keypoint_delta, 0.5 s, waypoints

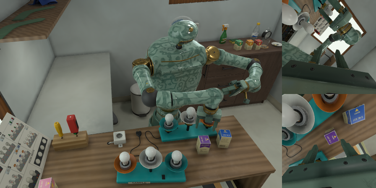R 315 766 695, -1 100 1, 97 1 -25, 75. L 421 645 834, -95 0 -32, 16 -87 -47, 42. Base. Camera 949, -2 61 79, 100 3 0

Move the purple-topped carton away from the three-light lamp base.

R505543488498500479504499517 L500500500500500500500500500 B500500500
